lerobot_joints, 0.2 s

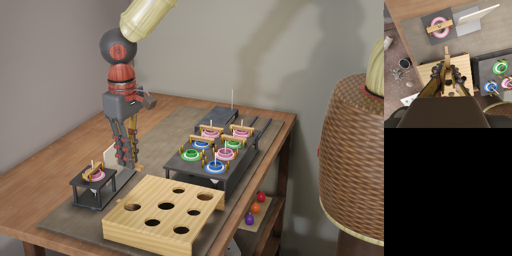R joints -29 36 33 69 -3 43 41, 614 310 160, -1 -4 -100, -18 -98 4, 13. Torso joints 419. Base. Camera 89 1158 687, 36 -84 -41, -92 -39 0
{"j1.pos": -28.7, "j2.pos": 36.2, "j3.pos": 32.8, "j4.pos": 69.4, "j5.pos": -2.9, "j6.pos": 43.0, "j7.pos": 41.4, "grip.pos": 10, "t1.pos": 419.3, "forward.pos": 0.0, "left.pos": 0.0, "turn_left.pos": 0.0}

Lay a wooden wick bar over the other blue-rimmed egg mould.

{"j1.pos": -27.0, "j2.pos": 28.3, "j3.pos": 36.8, "j4.pos": 78.1, "j5.pos": -2.7, "j6.pos": 38.0, "j7.pos": 36.8, "grip.pos": 6, "t1.pos": 419.3, "forward.pos": 0.0, "left.pos": 0.0, "turn_left.pos": 0.0}
